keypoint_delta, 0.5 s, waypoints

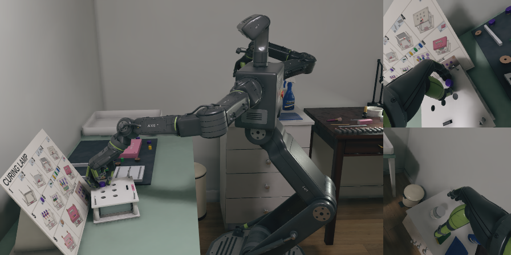R 284 403 2179, -1 100 2, -49 -2 87, 96, tips 15 -12 123, 21 106 124, 4 106 125, -13 107 122, -28 104 102. L -325 581 1170, 0 100 0, 96 0 27, 24, tips 14 -28 124, 24 -67 125, 6 -67 125, -10 -43 56, -22 -42 51. Base. Camera 661, -1 31 95, 100 2 0

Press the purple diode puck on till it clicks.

R500500500500500500500500500t500500500i500500500r500500500 L500487500507498502499500499t501501500i500500500m500500500r500503508l500501505 B500500500
